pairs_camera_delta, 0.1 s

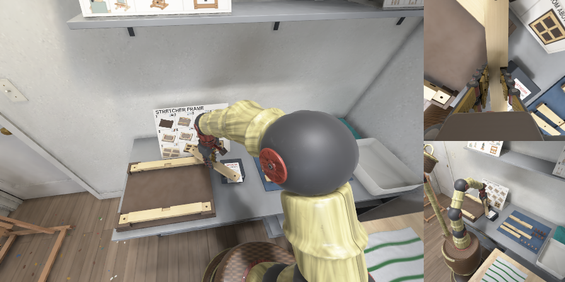R -2 106 815, 8 61 79, 61 -66 45, 23. Base. Camera 1614, 0 -66 -75

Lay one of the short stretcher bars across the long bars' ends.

position x=-63 y=+13 z=-11 rotation rx=+0.4 ry=+4.0 rz=+5.1 grip=-23 | base forward=+0 left=+0 turn_left=+0.0
